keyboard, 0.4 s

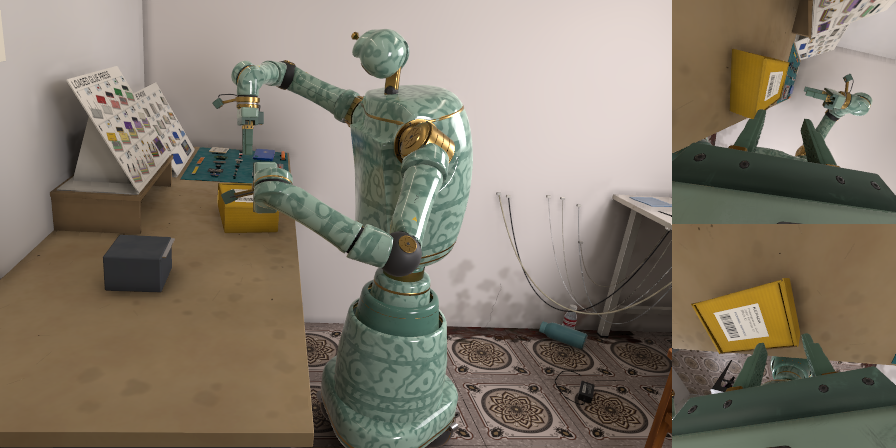R -228 358 1589, 6 98 -20, -26 21 94, 50. L -153 372 1275, -26 27 93, -8 -96 25, 50. Base. Camera 528, 3 33 94, 100 -9 0

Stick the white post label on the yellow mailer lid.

R> a1 r2 w4 L> r1 s1
